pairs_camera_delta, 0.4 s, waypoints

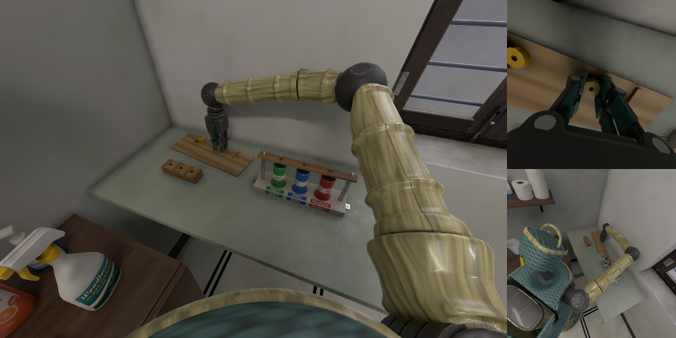R -149 -105 890, 0 72 69, 90 30 -31, 24. Base. Head -13 44. Camera 1464, 0 -72 -69

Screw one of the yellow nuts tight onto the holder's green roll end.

position x=+60 y=-9 z=-97 rotation rx=+0.1 ry=-19.2 rz=-18.3 grip=-4
